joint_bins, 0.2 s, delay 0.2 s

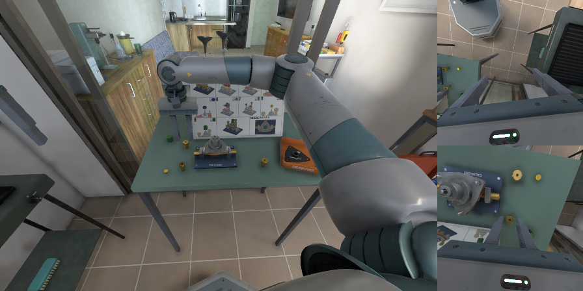R joints 99 24 -94 90 -82 90 -95, 640 -88 61, 0 0 -100, 33 94 0, 37. L joints 131 50 -109 103 117 -97 50, 542 316 235, 0 0 -100, 0 100 0, 128. Torso joints 577. Camera 133 -30 468, 68 -28 -68, -38 -93 0

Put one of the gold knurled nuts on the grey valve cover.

126 128 127 128 126 127 128 75 128 128 128 128 128 128 128 255 128
